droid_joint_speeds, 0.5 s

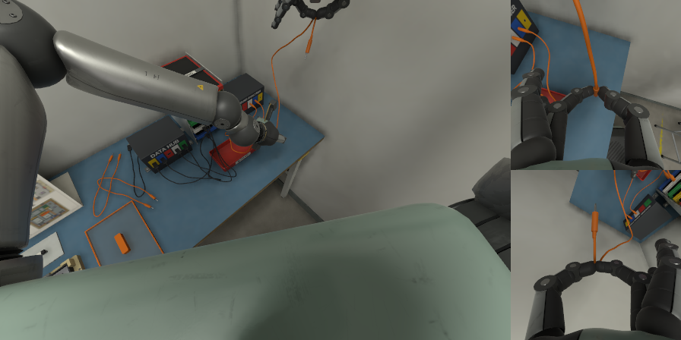R joints 150 23 -131 95 -77 30 81, 586 -241 462, 32 -20 -93, 41 91 -6, 0, tips 0 -9 130, 23 88 140, 0 6 132, -23 88 140. L joints 104 5 -121 108 -28 -29 -132, 522 -162 149, 46 -52 -72, -73 -69 3, 3, tips 0 11 144, 23 -80 145, 0 -9 146, -23 -84 143. Torso joints 791. Base. Camera 120 -14 659, 47 -9 -88, -19 -98 0

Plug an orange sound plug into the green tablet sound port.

[-0.35, 0.07, -0.08, -0.25, 0.07, 0.30, -0.43, 1.00, 0.000, 0.000, 0.000, 0.000, 0.000, 0.000, 0.000, 0.000, 0.000, 0.000, 0.000, 0.000, 0.21, 0.29, 0.04, 0.49, -0.19, 0.12, 0.15, 1.00, 0.000, 0.000, 0.000, 0.000, 0.000, 0.000, 0.000, 0.000, 0.000, 0.000, 0.000, 0.000, 0.000, 0.000, 0.000, 0.000]
